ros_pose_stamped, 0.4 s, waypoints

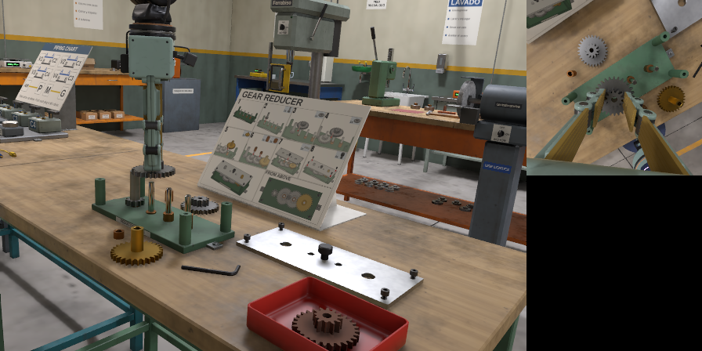R 622 -76 139, 1 -1 -100, -65 -76 0, 40. Base. Camera 37 -883 356, 74 63 -24, 66 -75 7
pose: {position: {x: 0.6224, y: -0.0763, z: 0.1392}, orientation: {x: 0.938, y: -0.346, z: 0.009, w: 0.004}}
gripper: {position: 0.0402}
base: {forward: 0.0000, left: 0.0000, turn_left: 0.000}

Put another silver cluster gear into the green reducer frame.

pose: {position: {x: 0.6198, y: -0.0733, z: 0.1232}, orientation: {x: 0.938, y: -0.346, z: 0.001, w: 0.000}}
gripper: {position: 0.0308}
base: {forward: -0.0001, left: -0.0001, turn_left: 0.000}
